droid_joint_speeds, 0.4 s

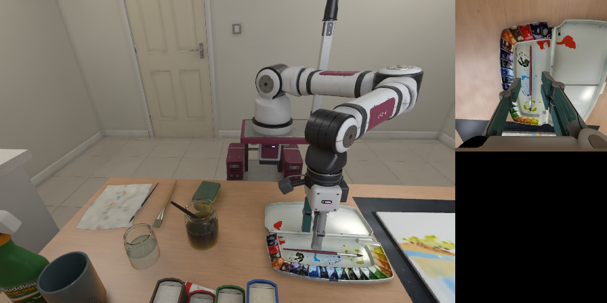R joints -54 85 -88 103 -91 -85 42, 852 62 801, 7 1 -100, -100 2 -7, 38. Torso joints 328. Camera 1223 -80 1218, -87 -11 -49, -10 99 -4

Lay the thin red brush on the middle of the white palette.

[-0.32, -0.10, -0.15, 0.67, 0.52, 0.26, -0.45, 0.34, -0.004]
